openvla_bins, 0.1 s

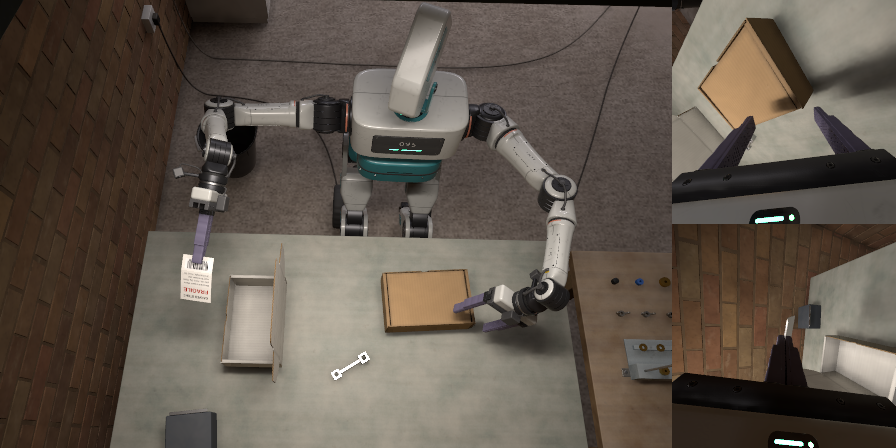R -331 83 1234, -18 98 -1, 8 3 100, 0. L 376 258 1410, -51 35 79, 80 53 28, 100. Base. Camera 1518, 1 -39 -92

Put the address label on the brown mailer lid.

147 123 117 127 128 127 0 128 128 128 128 128 128 200 128 128 128
